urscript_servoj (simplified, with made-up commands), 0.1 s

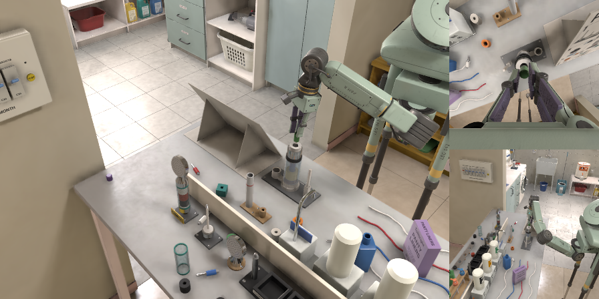R joints -17 120 66 85 64 109 -45, 631 -269 1146, 9 -6 -99, -55 -83 0, 17. Torso joints 620. Base. Camera 1626 188 1944, -61 -47 -64, -60 80 -1
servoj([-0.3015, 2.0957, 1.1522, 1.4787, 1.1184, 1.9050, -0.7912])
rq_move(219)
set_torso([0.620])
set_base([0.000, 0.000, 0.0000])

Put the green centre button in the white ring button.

servoj([-0.3037, 2.0907, 1.1550, 1.4857, 1.1216, 1.8994, -0.7923])
rq_move(231)
set_base([0.000, 0.000, -0.0001])
